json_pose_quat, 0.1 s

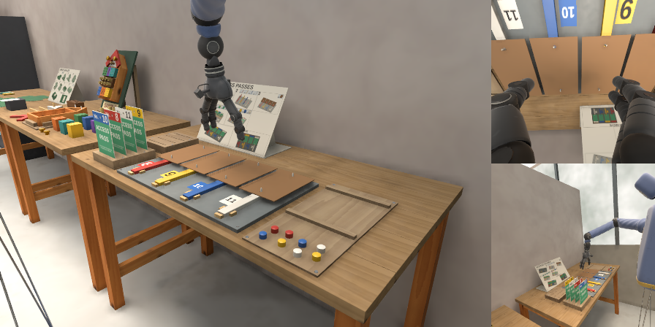R 791 -234 163, 17 1 -99, 2 100 2, 141, tips 0 -83 177, 15 81 178, -15 81 178. Base. Camera 112 -1090 444, 63 70 -35, 74 -67 -1
{"arm": {"position": [0.791, -0.234, 0.163], "rotation": [0.084, 0.011, 0.996, 0.008], "gripper": 0.141, "thumb": [0.000, -0.083, 0.177], "index": [0.015, 0.081, 0.178], "middle": [-0.015, 0.081, 0.178]}, "base": [0.000, 0.000, 0.000]}

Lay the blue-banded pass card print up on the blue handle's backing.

{"arm": {"position": [0.759, -0.193, 0.180], "rotation": [0.105, 0.011, 0.994, 0.013], "thumb": [0.000, -0.082, 0.176]}}
